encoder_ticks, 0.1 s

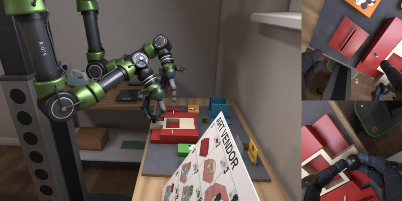R joints -48 -4 112 -38 -95 -111, 377 7 80, 0 1 -100, -88 48 1, 17, tips 0 -17 143, 12 18 146, -12 16 146. L joints 0 -6 122 36 -95 125, 432 154 125, 0 0 -100, 41 -91 0, 105, tips 0 62 145, 12 -60 147, -12 -61 146. Torso joints 730. Base. Camera 479 -817 506, -13 91 -39, 99 12 -5
1502,2002,3319,1610,967,781,17,0,-17,143,12,18,146,-12,16,146,2043,1975,3435,2457,969,3466,105,0,62,145,12,-60,147,-12,-61,146,730,0,0,2048

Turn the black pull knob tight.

1497,2039,3281,1571,848,924,4,0,-16,143,12,17,145,-12,15,145,2043,1975,3435,2457,969,3466,106,0,62,145,12,-61,146,-12,-61,147,730,0,0,2048
